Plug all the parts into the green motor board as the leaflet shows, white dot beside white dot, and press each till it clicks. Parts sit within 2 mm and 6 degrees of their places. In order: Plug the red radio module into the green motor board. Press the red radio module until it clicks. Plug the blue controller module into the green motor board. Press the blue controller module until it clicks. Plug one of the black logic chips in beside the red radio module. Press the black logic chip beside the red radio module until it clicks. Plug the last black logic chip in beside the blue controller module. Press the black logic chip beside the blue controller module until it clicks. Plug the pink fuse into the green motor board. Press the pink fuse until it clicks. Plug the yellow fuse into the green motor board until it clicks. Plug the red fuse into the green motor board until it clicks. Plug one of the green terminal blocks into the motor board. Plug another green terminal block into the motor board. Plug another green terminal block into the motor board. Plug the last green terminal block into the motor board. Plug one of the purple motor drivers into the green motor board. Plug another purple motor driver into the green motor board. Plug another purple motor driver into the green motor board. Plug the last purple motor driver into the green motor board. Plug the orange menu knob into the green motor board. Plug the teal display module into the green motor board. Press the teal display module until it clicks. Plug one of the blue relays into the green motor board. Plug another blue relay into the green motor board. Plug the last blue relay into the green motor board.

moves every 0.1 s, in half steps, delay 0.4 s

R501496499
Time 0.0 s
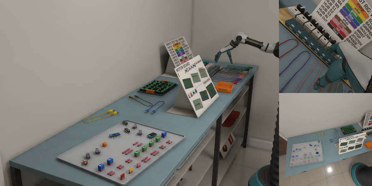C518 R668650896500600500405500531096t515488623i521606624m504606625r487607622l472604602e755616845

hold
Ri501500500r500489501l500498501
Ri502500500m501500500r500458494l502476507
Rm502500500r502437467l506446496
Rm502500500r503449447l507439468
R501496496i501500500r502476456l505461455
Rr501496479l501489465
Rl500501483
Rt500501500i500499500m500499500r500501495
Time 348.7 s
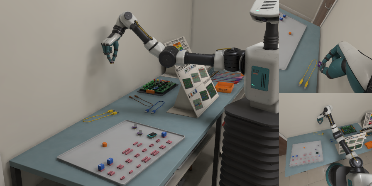C518 R467598709501600490424494435001t516535624i516557625m507545563r490543556l478542551e543595703

B448477473
B449477473
B451478474
B452478475
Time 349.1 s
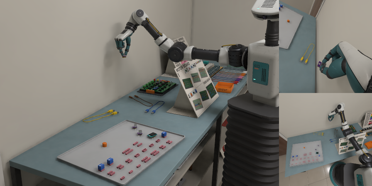C518 R481598741500600490420494441001t516535624i516557625m507545563r490543556l478542551e559595733

B453479476
B455480477
B458481478
B461482479
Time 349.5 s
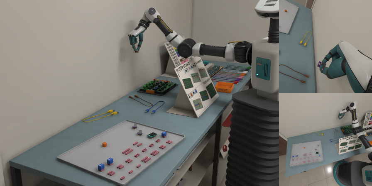C518 R502598778499600490415494448001t516535624i516557625m507545563r490543556l478542551e577595760

B465483481
B468485483
B471486485
B474488487
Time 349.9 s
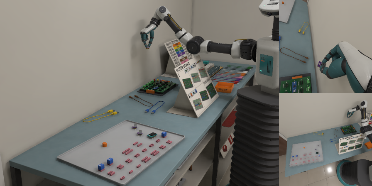C518 R518598801498600490412494453001t516535624i516557625m507545563r490543556l478542551e593595783

B478490489
R504498496 B482492490
B487494492
B491495495
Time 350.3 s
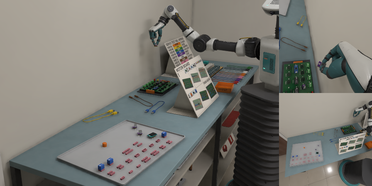C518 R531598820498600490410494457001t516535624i516557625m507545563r490543556l478542551e606595798

B495497498
hold
hold
hold
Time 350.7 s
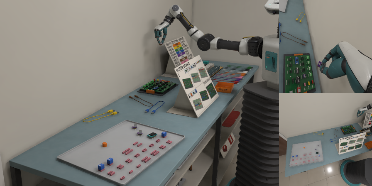C518 R538598829498600491409494459001t516535624i516557625m507545563r490543556l478542551e612595805

hold
Rt501513496i502486495
hold
hold
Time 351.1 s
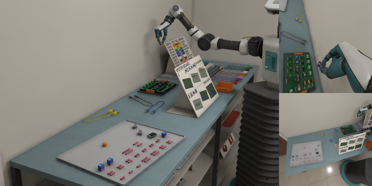C518 R538598829498600491409494459001t516535624i516557625m507545563r490543556l478542551e613595805

hold
R500512506500508500500
R495530512501518499500
R490548518501528499500
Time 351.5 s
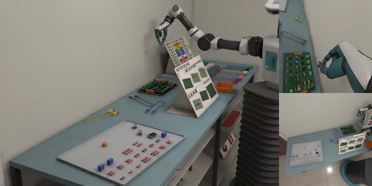C518 R538598829498600491409494459001t516534624i516557625m507545563r490543556l478542551e613595805

R487556518503534497500
R485562511503538494500
R485566502503538494500
R484568491504538493500
R487572485504538493500
